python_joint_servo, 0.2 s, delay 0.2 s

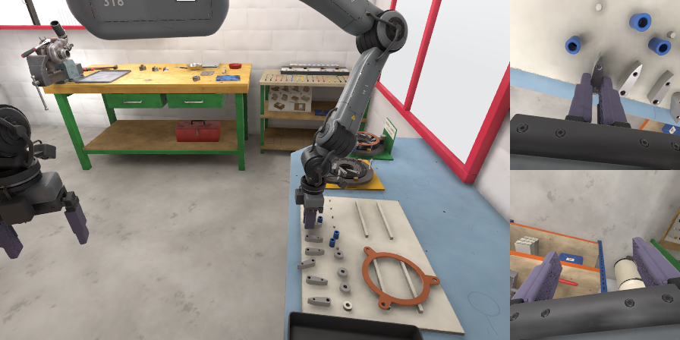R joints 65 56 -95 126 -76 -26 157, 307 -243 259, 0 0 -100, 0 100 0, 94. L joints 22 63 -89 101 -28 -35 -1, 193 338 42, 0 0 -100, 95 -31 0, 13. Torso joints 618. Base. Camera 753 -5 613, -82 25 -52, 30 95 -1
right.servo_j([1.127, 0.979, -1.654, 2.192, -1.334, -0.460, 2.738])
right.gripper.move(0.094)
left.servo_j([0.388, 1.093, -1.556, 1.765, -0.494, -0.614, -0.019])
left.gripper.move(0.013)
torso.move(0.618)
base.move(0.000, 0.000, 0.000)

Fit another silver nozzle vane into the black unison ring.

left.servo_j([0.348, 1.296, -1.493, 1.963, -0.521, -0.603, 0.278])
left.gripper.move(0.000)
